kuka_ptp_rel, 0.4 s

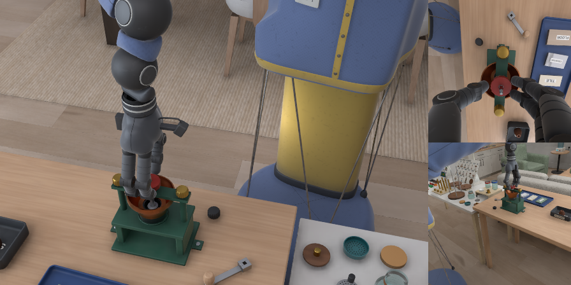R joints 120 36 -117 109 -74 19 151, 737 -190 189, 0 0 -100, 99 17 0, 44, tips 0 -34 177, 15 32 178, -15 33 178. Torso joints 580. Camera 1332 227 925, -68 -31 -67, -41 91 0

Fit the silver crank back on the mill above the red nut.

PTP_REL {A1 4.82, A2 -1.23, A3 -3.21, A4 -0.16, A5 1.76, A6 3.84, A7 0.15}
GRIP(44.0)
